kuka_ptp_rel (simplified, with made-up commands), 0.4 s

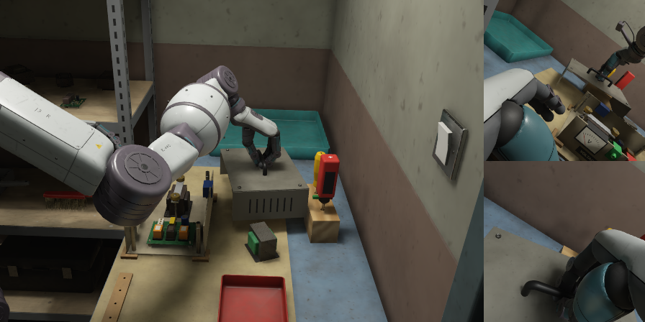R joints 58 37 -53 94 21 -89 75, 781 -241 947, 2 1 -100, 83 -56 1, 0, tips 22 56 151, 33 68 153, 9 67 152. L joints -12 32 -14 130 54 -31 43, 417 44 935, 7 -92 -39, -100 -7 0, 105, tips 21 5 153, 30 -121 155, 6 -121 154. Torso joints 554. Base. Camera 76 -1203 1549, 50 74 -45, 84 -54 3

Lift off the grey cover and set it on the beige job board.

L: PTP_REL {A1 0.00, A2 -0.03, A3 -0.01, A4 0.01, A5 -0.05, A6 -0.03, A7 0.01}
